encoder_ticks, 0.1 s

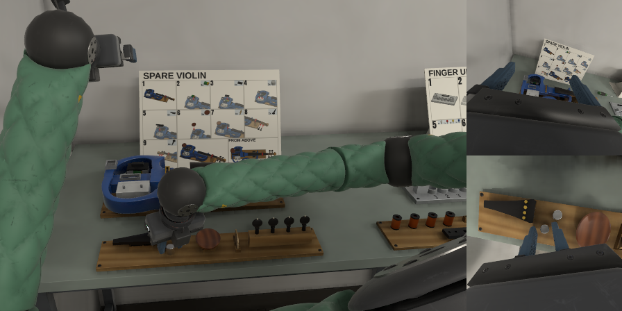R joints 63 8 -83 97 -142 93 84, 720 212 885, 42 0 -91, -1 -100 0, 30. L joints 39 38 -9 123 -131 75 16, 806 291 1284, 85 -39 -36, -40 -92 6, 110. Torso joints 741. Base. Camera 16 451 1503, 77 -43 -47, -48 -88 1
2763,2145,1103,3155,434,3109,3009,30,2493,2478,1944,3442,553,2902,2233,110,741,0,0,2048

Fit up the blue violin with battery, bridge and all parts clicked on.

2759,2145,1100,3153,429,3105,3010,30,2493,2478,1944,3443,553,2902,2233,110,741,0,0,2048
